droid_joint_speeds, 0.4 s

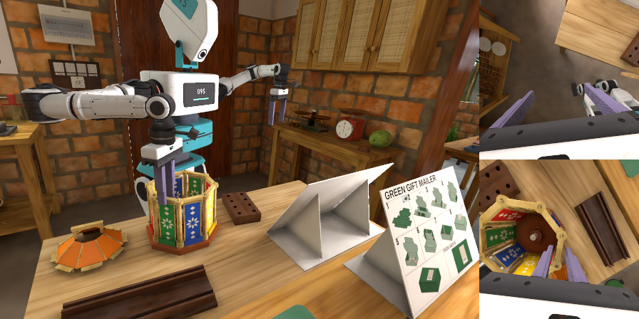R joints 80 84 -77 118 -90 93 17, 363 -399 185, 0 0 -100, 29 -96 1, 32. L joints -15 109 29 117 -68 93 -145, 350 375 300, 0 0 -100, 0 -100 0, 128. Torso joints 367. Base. Camera 849 -808 538, -48 80 -35, 84 53 6

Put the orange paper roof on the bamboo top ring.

[0.14, 0.08, 0.16, 0.02, 0.17, 0.25, -0.15, 0.75, 0.00, 0.00, 0.00, 0.00, 0.00, 0.00, 0.00, 0.00, 0.000, 0.000, 0.000, 0.000]
